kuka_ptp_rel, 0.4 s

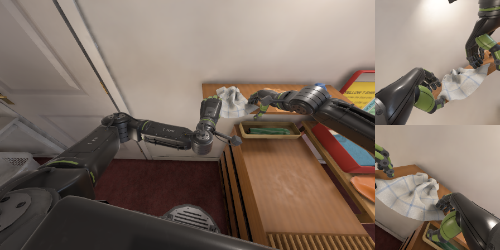R joints 79 55 -79 106 54 -52 46, 573 -192 1040, 20 13 -97, 94 26 23, 62, tips 15 8 124, 21 86 125, 4 85 125, -13 86 121, -27 88 109. L joints 63 20 -88 115 -22 -88 92, 527 -27 1052, 75 -14 -65, -65 0 -76, 29, tips 15 -26 124, 21 -69 125, 4 -70 125, -12 -66 122, -27 -68 109. Torso joints 466. Base. Head 12 50. Camera 99 14 1430, 63 13 -77, 21 -98 0

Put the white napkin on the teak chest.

R: PTP_REL {A1 -0.26, A2 0.36, A3 0.31, A4 0.23, A5 1.34, A6 1.76, A7 -1.52}
R: GRIP(60.3)
R: SET_thumb({thumb_x -0.1, thumb_y 1.5, thumb_z 0.0})
R: SET_ring({ring_x 0.0, ring_y -1.2, ring_z 0.0})
R: SET_little({little_x 0.0, little_y -0.9, little_z 0.0})
L: PTP_REL {A1 -0.56, A2 0.05, A3 -1.06, A4 -0.90, A5 -3.19, A6 0.67, A7 1.04}
L: GRIP(26.0)
L: SET_thumb({thumb_x 0.0, thumb_y -1.4, thumb_z 0.0})
L: SET_index({index_x 0.0, index_y 0.9, index_z 0.0})
L: SET_middle({middle_x 0.0, middle_y 1.2, middle_z 0.0})
